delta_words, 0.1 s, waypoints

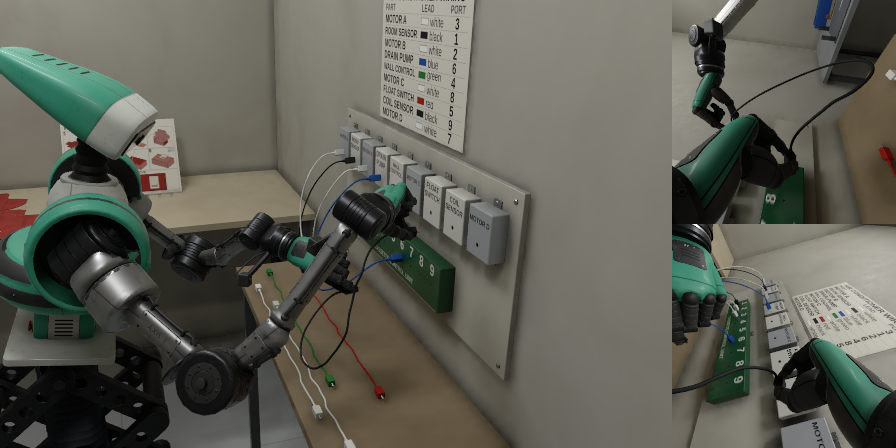R 127 392 1049, 60 66 44, -14 -46 88, 2, tips 13 35 124, 16 59 125, 7 45 63, -10 43 56, -22 42 51. L 28 537 1115, 80 60 6, -37 41 83, 2, tips 21 -34 124, 16 -57 125, 7 -45 63, -10 -43 56, -22 -41 51. Base. Camera 1522, 0 34 94, 100 -1 0

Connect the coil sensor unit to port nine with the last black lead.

R right 48 down 4 away 20 tipaway 3 ccw 6 tipright 2 close 2t503521492i503479491m500500500r500500500l501499500 L right 110 down 10 away 20 tipaway 3 cw 6 tipleft 5 close 2t499480493i504521491m500500500r500500500l500500500 B500500500
